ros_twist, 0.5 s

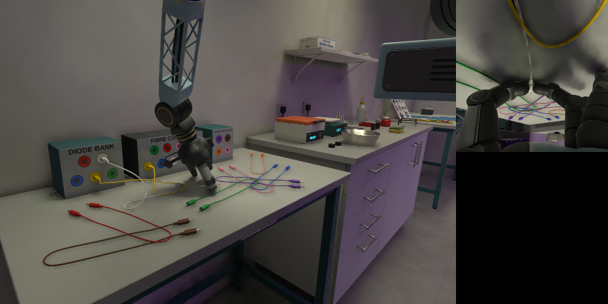R 661 80 7, -16 -39 -91, 85 -53 8, 5, tips 0 -17 158, 30 120 161, 0 11 160, -30 116 164. Camera 68 702 330, 62 -74 -24, -76 -65 2

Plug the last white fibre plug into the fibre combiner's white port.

twist: {linear: {x: 0.028, y: -0.003, z: 0.055}, angular: {x: -0.04, y: -0.08, z: 0.20}}
gripper: {position: 0.000}
thumb: {thumb_x: 0.000, thumb_y: 0.006, thumb_z: -0.003}
index: {index_x: 0.000, index_y: -0.016, index_z: 0.010}
middle: {middle_x: 0.000, middle_y: -0.008, middle_z: -0.004}
ring: {ring_x: 0.000, ring_y: -0.014, ring_z: 0.008}
